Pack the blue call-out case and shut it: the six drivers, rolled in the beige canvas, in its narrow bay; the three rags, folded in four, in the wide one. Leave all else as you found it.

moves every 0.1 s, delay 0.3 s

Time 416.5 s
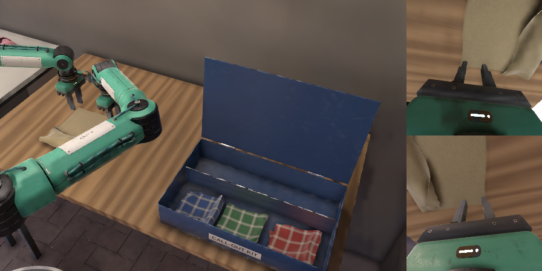C544 R419747530500600500543500590035e458673447 L377747551500600500457500410035e287675530

hold
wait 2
R501508502 L501509504
R503519504 L503519508
R503525504 L503525508
R502522503 L502523505
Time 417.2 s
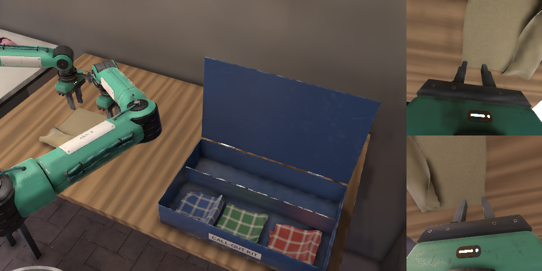C544 R418747530500600500543500590035e458673447 L377747551500600500457500410035e287675530

R500512500 L501513501
R499502499 L500502499
hold
hold
R500499499
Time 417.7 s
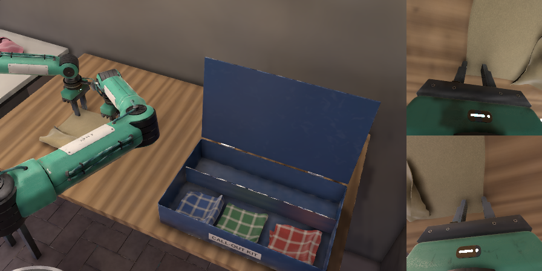C544 R420758531500600500543500590035e456679449 L378758554500600499457499410035e290681529

R500501499 L500500499
R500502499 L500502499
R500502499 L499503499
R499502499 L499503499
R499503499 L499503499
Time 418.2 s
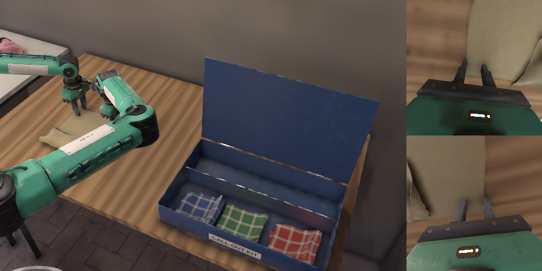C544 R420758531500600500543500590035e456679449 L378758554500600500457500410035e291681529

R499504499500500500490 L499504499500500500490
R499504498500500500490 L498504498500500500490
R499504496500500500490 L498503496500500500490
R498504495500500500490 L497504496499500501490
R498503495500500500490 L497504495499500501490
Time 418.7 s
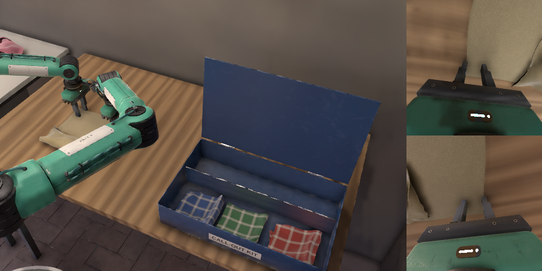C544 R420759531500600500543500590028e456680449 L378759554500600500457500410025e291682528

R498503495500500500492 L497503494
R499503495500500500495 L497503494
R499503496
L498503498500500500493
L498503498500500500493
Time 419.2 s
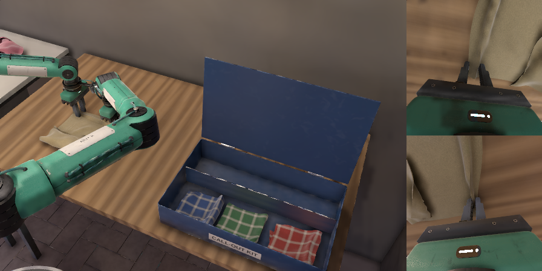C544 R419759530500600501543499590008e457680448 L378759553500600500457500410024e290682529

hold
hold
R500499499500500500500 L500499499500500500500
hold
R500499499
L499499499
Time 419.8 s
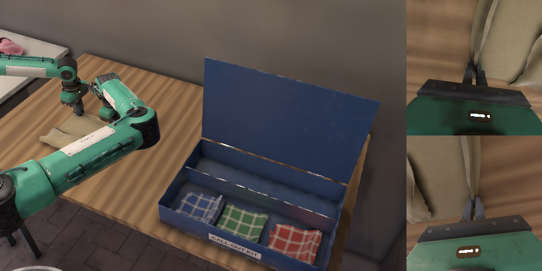C544 R419759530500600501543499590007e457680448 L378759552500600501457501410008e289682529

R500499499500500500505 L499499499500500500504
R500500498 L498500499
R499502497499500500494 L498502498499500501494
R499502497498500499494 L498503498498500501494
hold
L499502499
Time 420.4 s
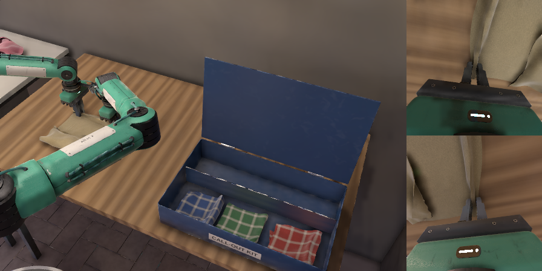C544 R419759530500600501543499590012e457680448 L378759552501600501457501410012e289682529

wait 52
R500501499
R500500499 L499501499
L499500499
R500499499 L499499499
R500498499
L499498499
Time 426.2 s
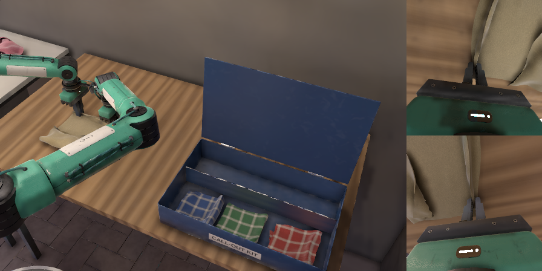C544 R418759529501600499543500590008e457680448 L377759552500600499457499410008e289682529

R500497498
L499498499
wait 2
R499495499 L499494499
R499491498 L499490498
R498487496 L498486496
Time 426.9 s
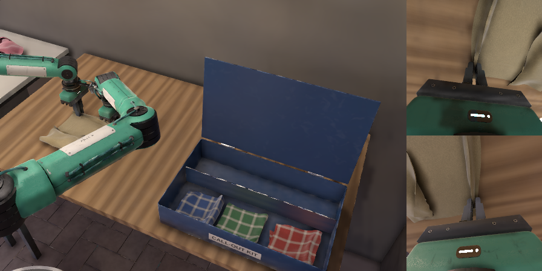C544 R419759529501600499543501590008e457679448 L377759552500600499457499410008e289682529

R498484494 L497483495
R497481493 L497479494
R496479492 L496478492
R496479492501500500500 L495478490
R496480491 L495477489501500500500e494489501
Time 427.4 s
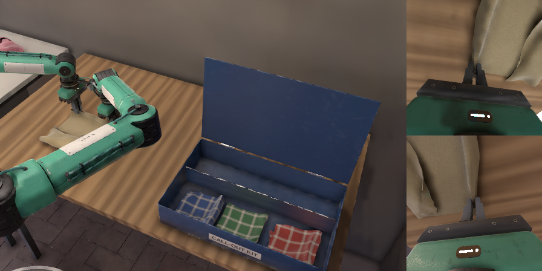C544 R418754528501600499543501590008e458677447 L376754551500600499457499410008e287680529

R495482489502500499500 L494478488502500499500e491488501
R495482488502500499500 L493479487502500499500e491489501
R494482488502500499500 L493479485502500499500
R494484487502500499500 L493480484502500499500
R494486486502500499500 L492483483503500499500
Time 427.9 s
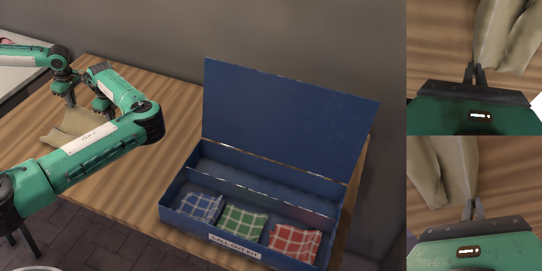C544 R416744524501600501543498590008e462671444 L374742546500600501457501410008e282673530

R493488485502500499500 L491487482503500499500
R492490485504500498500 L491489482503500499500
R492492484505500498500 L491491481504500498500
R492493482505500498500 L490493479505500498500
R491494482504500498500 L489493479505500498500
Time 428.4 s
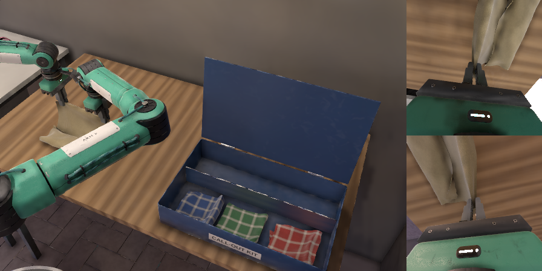C544 R412737517503600505543494590008e465667440 L370733538503600506457506410008e275668530

R491495481504500498500 L489494479504500498500
R491496481505500498500 L490495479504500498500e492496499
R491497482505500497500 L490497479505500498500
R491499483505500497500e501497498 L490500480506500498500
R491502483506500498500 L490504480506500498500
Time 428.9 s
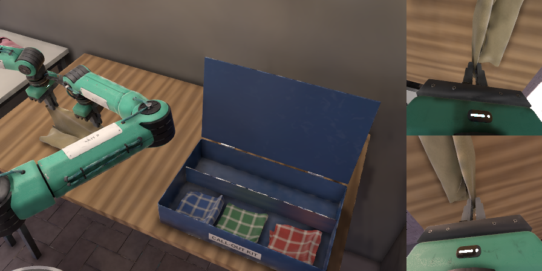C544 R408734508507599514543484589008e469665435 L364730527507599514457516411008e268666530

R492505483506500498500 L490506481506500497500
R492508483506500497500 L491509481506500497500
R492509484506500497500 L491511481505500498500
R492509485506500497500 L491512482506500498500
R493509485506500497500 L492513484507500497500
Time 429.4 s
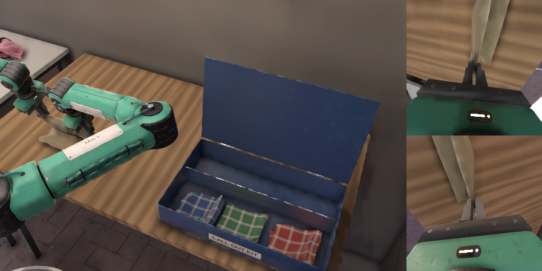C544 R403735499512596525541472587008e470664432 L359731517512596525458527413008e264666530

R493510486506500497500 L492514485507500497500e503509501
R493512487507500497500 L492515486507500497500
R494513489508500497500 L494516487507500497500
R495513490507500496500 L494518488507500497500
R496512491507500496500 L495518490508500497500
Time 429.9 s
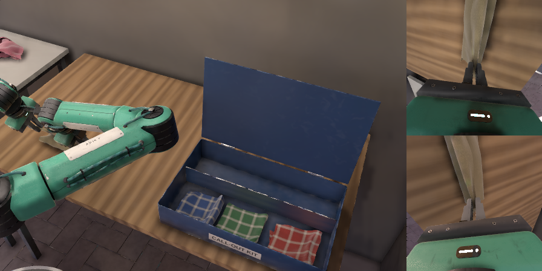C544 R399740491518592536539460583008e470667433 L354739508517592536460540417008e264670530

R497512492508500496500 L495517491508500497500
R498511494507500497500 L496514492507500497500
R498508495506500497500 L497511494506500497500
R499505497505500498500 L498508496505500498500
R499503498504500499500 L499505497504500499500
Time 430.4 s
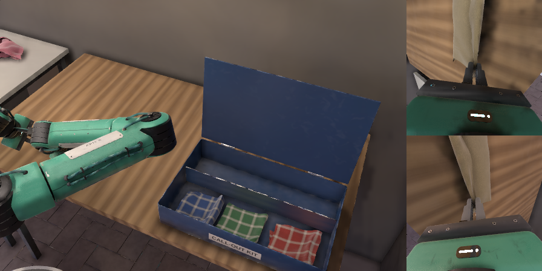C544 R396748486524584548536446576008e468675435 L351749502523585548463553424008e267679530

R500501498502500499500 L500502498
L499500499
hold
hold
hold
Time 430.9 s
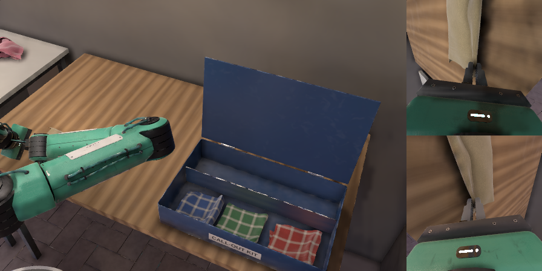C544 R396752485527579555534439571007e467679436 L351753500526580555465561428008e269684529

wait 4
R499500498 L499499499
R499502497e498501502 L499500498
R498503495 L499501498
R497503495 L499502498
R497503494 L498502497
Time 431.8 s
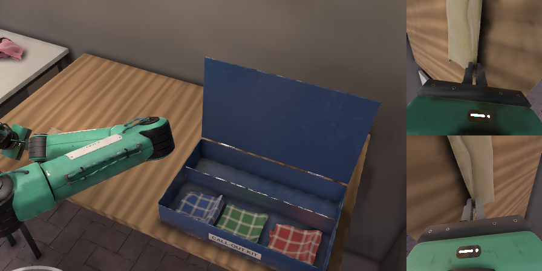C544 R395752484527579555534439572007e467679437 L350753500526580555465561428008e269684529

R498503494 L498502497
R498503495 L499501497
R498502496 L499501498
hold
hold
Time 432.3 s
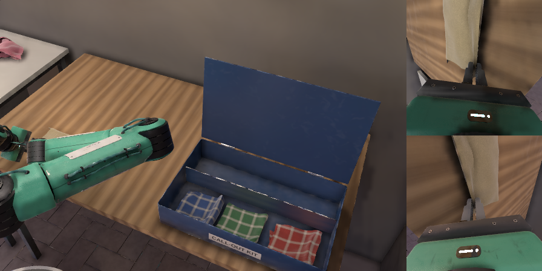C544 R394754482527579555534439571007e466681437 L350755499526580555465561428008e269686529

R500499499
hold
hold
R500498499500500500512 L500498499500500500512
hold
hold
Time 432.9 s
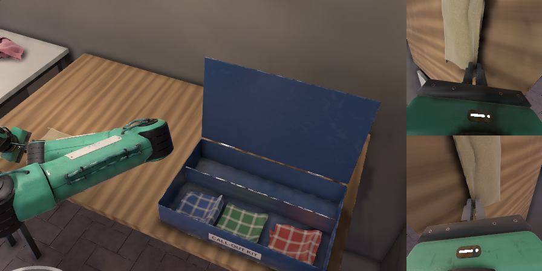C544 R394755481527579555534439572007e466682438 L350756499526580555465561428008e269687529

hold
hold
hold
R497499495 L498499495e502500500
R495500491 L496499491e503502500
R495500488 L494499488e503505499
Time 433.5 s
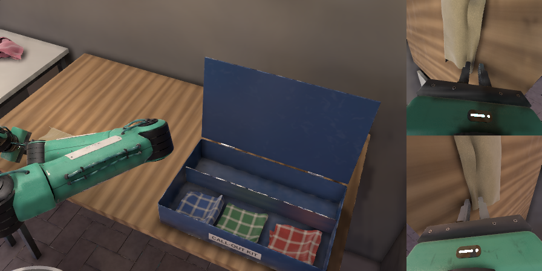C544 R394755481527579555534439572019e466682437 L350756499526580555465560428020e269686529

R495499487 L494499486e503506500
R493495487497500502500 L494496486496500501500
R494492487493500503506 L495492488493500503506
R496489491491500504500 L497488493492500504500
R498487495491500504507 L499486496491500504510
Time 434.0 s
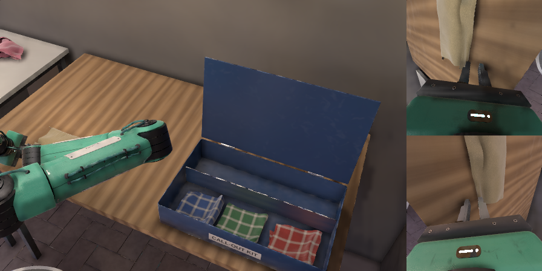C544 R392755476526580554534440572019e465683438 L347756494526580554465560428020e271688529

R500484499491501504500 L500484500491499504500
R501482502491501504507 L501482503491500504507
R502481504491500504500 L503481505491500504500
R503482505491499503507 L504481507491500504507
R503483507492500504500 L504483509491500504500
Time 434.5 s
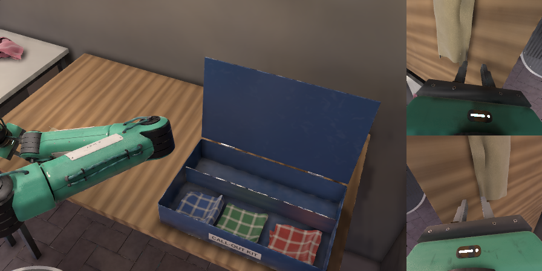C544 R390749474520589540539455580039e467678436 L346749492519589541462545419040e268682529

R503484508492500504511 L504485510492500504511
R504488508491500504500e503488496 L505488510491500503500e496489499
R504491509491500504514e502492497 L506490511491500503514e497494499
R505493511491500504500 L506492513491500504500e499495500
R506494513491500504514 L507494515492500504514
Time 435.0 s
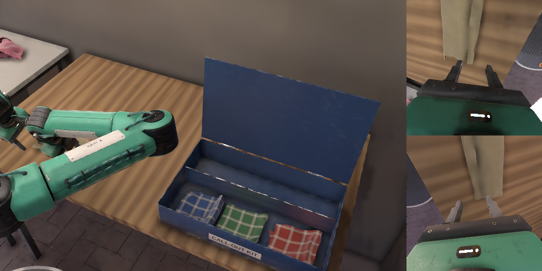C544 R392740477513596525541472587057e470670433 L349741497512596525458528413058e264674530

R507494516492500504500 L508495517492500504500
R508495517492500504509 L509496517491500504509
R508496516493500503500 L509496517492500503500
R507498514494500503505 L507497515494500502505
R505498511495500502500 L505498512496500502500
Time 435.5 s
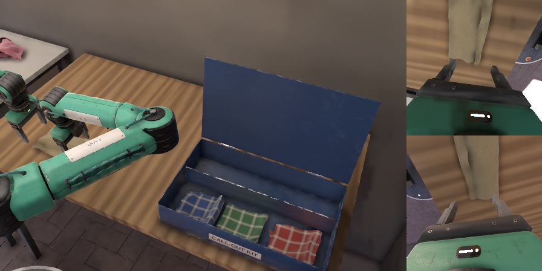C544 R396738485505599509543490590094e471667432 L353738505504600509457509410094e263670530

R503498508497500501500 L504498508497500501500
R501498504 L502498503
L500498501500500500500
R500498499500500500500 L500498499
hold
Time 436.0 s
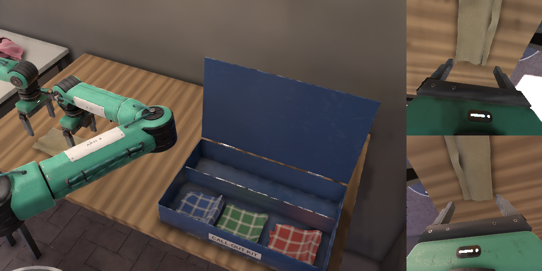C544 R399737492500600499543500590100e470668434 L357737512500600499457499410100e266671530

R500499499
hold
R499499499 L500499499
R498503501501500502500 L503503500500500499500
R498509505502500503503 L506508501499500497500
R497515508502500505500 L510514501499500495500
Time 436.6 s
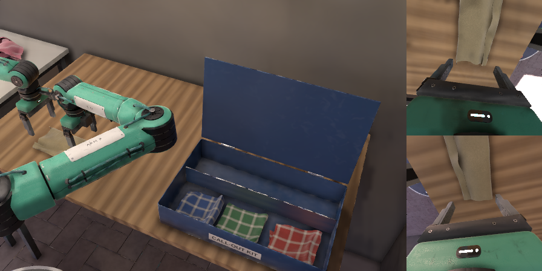C544 R399737492500600499543500590100e470668434 L357737512500600499457499410100e266671530

R496518510503500506500 L512518502499500494500
R497521508503500505500 L511520501498500495500
R497522505502500503500 L507521500499500497500e505514499
R498522502 L503522500500500498500e504513499
R498522500 L501522500e503513499
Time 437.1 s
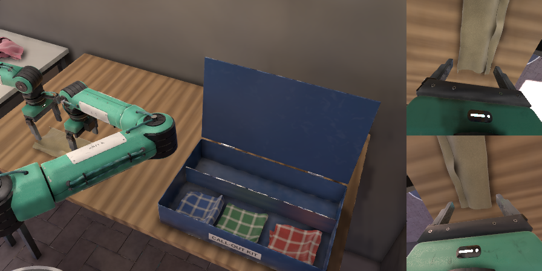C544 R398745496493600503543500590103e470674433 L361745513507600497457500410100e266676530

R499518500 L500518499e504512499
R500512500 L500512499e504509499
R500506499 L500506498
L500501499
L499499499500500500503
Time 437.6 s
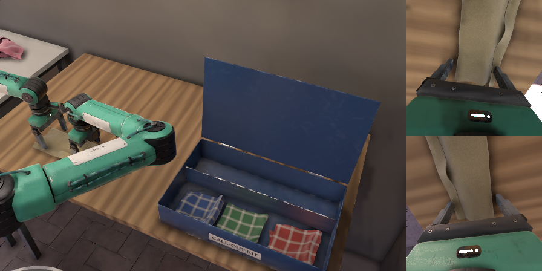C544 R397757497491599504543500590103e469681434 L363756513509599496457500410100e268682529

L499499499500500500503
hold
hold
hold
hold
R500498499500500500485 L500499500501500500485
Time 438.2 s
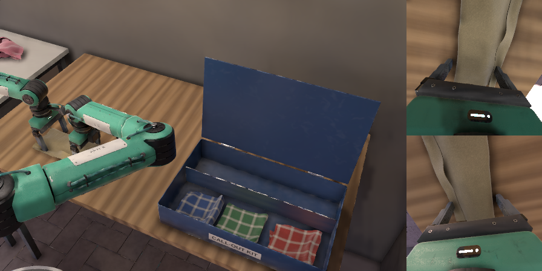C544 R397758497491599504543500590103e469682434 L363757513509599495457500410103e268683529

hold
L499499499500500500500
L499498499
R499499499501500500488 L500498499500500500488
hold
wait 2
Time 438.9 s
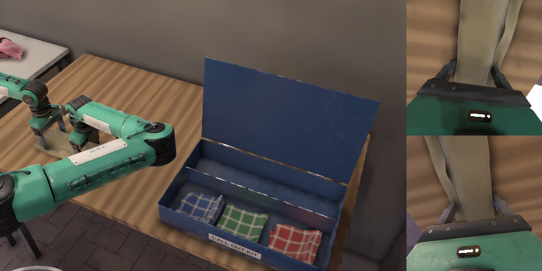C544 R397758497491599504543500590088e469682434 L363758513509599496457500410088e268683529

R500498500500500500490 L499498499500500500490
hold
hold
L500499499
R500499499500500500490 L500499499500500500490
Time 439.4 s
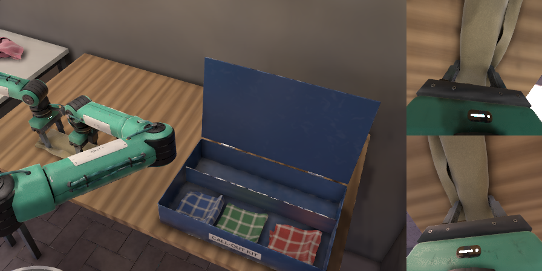C544 R397758497491599505543500590066e469682433 L363758513509600496457500410066e268683529

hold
hold
R499498499
R499498499500500500490 L500499500500500500490
R499498499500500500490 L500499499500500500490
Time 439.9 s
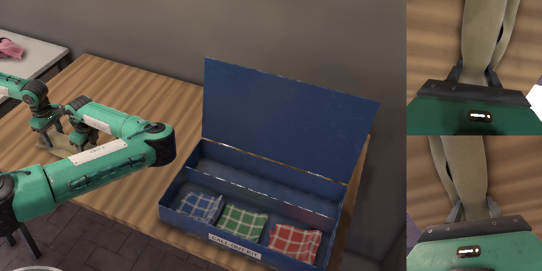C544 R397758497491599505543500590056e469682433 L363758513509600496457500410056e268683529

L499498499
R500499499 L499498499
hold
R500499499500500500490 L500498499500500500490
R500498499500500500490 L500498499500500500490
